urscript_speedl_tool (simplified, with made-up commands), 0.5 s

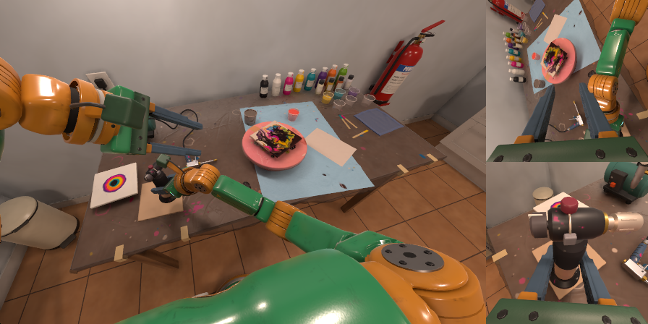R -260 465 267, -77 58 27, 39 10 92, 37. L -93 229 232, 53 70 47, -4 57 -82, 40. Camera 585, 0 79 61, 100 0 0

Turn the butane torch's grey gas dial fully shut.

right: speedl(in_tool([-0.030, -0.015, 0.108, -0.01, 0.09, -0.27]), a=5)
right: rq_move(168)
left: speedl(in_tool([-0.001, 0.000, 0.000, 0.00, 0.00, 0.00]), a=5)
left: rq_move(127)
